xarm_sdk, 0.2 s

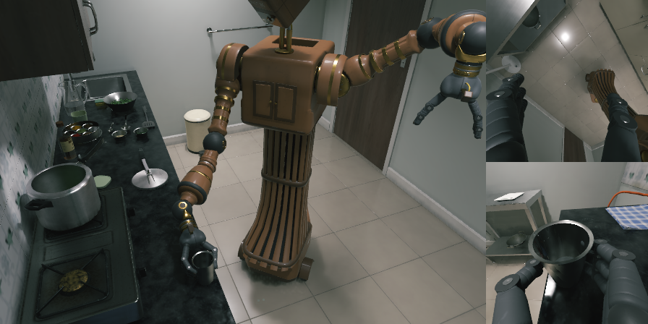R 798 -4 59, 63 70 -34, 74 -67 0, 53, tips 0 -40 145, 23 31 147, 0 31 147, -23 29 146. L 425 602 537, 0 0 -100, 0 -100 0, 126, tips 0 76 145, 23 -74 147, 0 -74 147, -23 -74 147. Camera 1448 438 983, -76 -34 -55, -41 91 -1
right.set_servo_cartesian([798.4, -4.1, 58.8, -179.2, -70.3, 47.3])
right.set_gripper_position(358)
right.move_thumb(0.0, -40.0, 144.6)
right.move_index(23.0, 30.6, 146.7)
right.move_middle(0.0, 30.9, 146.5)
right.move_ring(-23.0, 29.3, 146.2)
left.set_servo_cartesian([425.3, 601.7, 536.6, 180.0, 0.0, 0.0])
left.set_gripper_position(850)
left.move_thumb(0.0, 75.8, 144.9)
left.move_index(23.0, -74.1, 146.5)
left.move_middle(0.0, -74.1, 146.5)
left.move_ring(-23.0, -74.1, 146.5)

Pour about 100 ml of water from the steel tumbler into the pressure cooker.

right.set_servo_cartesian([798.7, -4.0, 54.3, -179.5, -70.1, 47.5])
right.set_gripper_position(257)
right.move_thumb(0.0, -20.6, 140.9)
right.move_index(23.0, 21.1, 144.7)
right.move_middle(0.0, 18.6, 144.3)
right.move_ring(-23.0, 19.4, 144.2)
left.set_servo_cartesian([424.9, 602.0, 536.6, 180.0, 0.1, 0.1])
